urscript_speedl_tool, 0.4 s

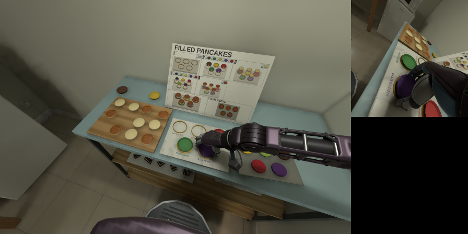R 121 480 223, -1 100 0, -81 0 59, 57, tips 12 5 104, 18 74 105, 3 75 105, -10 71 103, -23 71 91. Base. Camera 508, 0 77 63, 100 0 0

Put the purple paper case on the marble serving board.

speedl(in_tool([0.003, -0.003, 0.001, 0.00, 0.00, 0.00]), a=5)
rq_move(85)
set_thumb([0.000, 0.000, 0.000])
set_index([0.000, 0.000, 0.000])
set_middle([0.000, 0.000, 0.000])
set_ring([0.000, 0.000, 0.000])
set_little([0.000, 0.000, 0.000])
set_base([0.000, 0.000, 0.000])
